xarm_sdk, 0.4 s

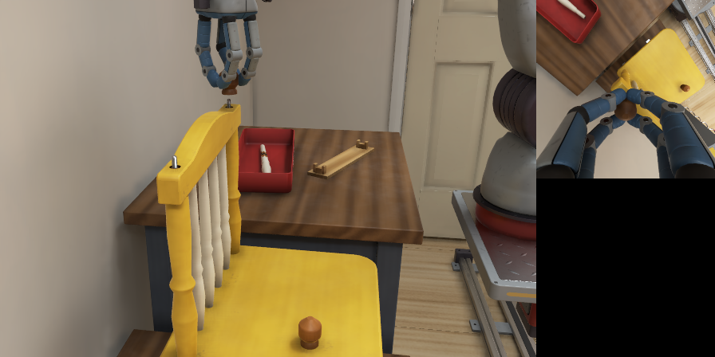R 804 88 1030, -1 1 -100, -75 66 1, 0, tips 19 -6 145, 18 8 146, -18 8 145, -18 -8 145. Base. Camera 619 913 1191, 14 -92 -36, -99 -15 0
arm.set_servo_cartesian([804.2, 87.8, 1030.3, 179.5, 0.1, -131.0])
arm.set_gripper_position(0)
arm.move_thumb(19.3, -6.4, 145.3)
arm.move_index(18.4, 8.5, 145.5)
arm.move_middle(-18.4, 8.4, 145.3)
arm.move_ring(-18.4, -7.8, 145.2)
base.move(0.0, 0.0, 0.0)

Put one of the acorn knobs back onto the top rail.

arm.set_servo_cartesian([805.1, 88.6, 1026.6, 179.7, 0.0, -131.2])
arm.move_thumb(17.9, -0.3, 142.1)
arm.move_index(18.4, -2.0, 141.1)
arm.move_middle(-18.4, -1.2, 141.3)
arm.move_ring(-18.4, 1.8, 140.3)
base.move(0.0, 0.2, 0.0)
